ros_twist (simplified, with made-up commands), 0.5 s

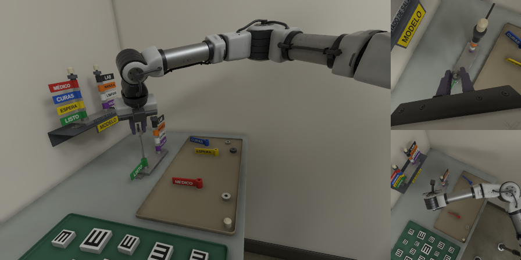R 823 259 158, 45 -11 -88, -24 -97 0, 21. Camera 256 467 381, 73 -57 -38, -63 -78 -5

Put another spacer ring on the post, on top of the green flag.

twist: {linear: {x: -0.003, y: 0.002, z: -0.051}, angular: {x: 0.00, y: 0.00, z: 0.00}}
gripper: {position: 0.000}
